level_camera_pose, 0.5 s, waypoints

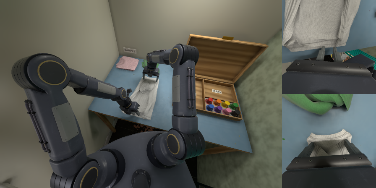R 79 690 596, 0 100 0, 96 0 -27, 103. L -33 669 274, 39 92 -11, 88 -40 -24, 26. Base. Head -15 57. Camera 706, 0 84 54, 100 0 0
R520672399500600500596500473103 L492667318539592489588460476026 B500500500 E500500

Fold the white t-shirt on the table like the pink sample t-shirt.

R520673399 L477659325513599497596487474040 E501500
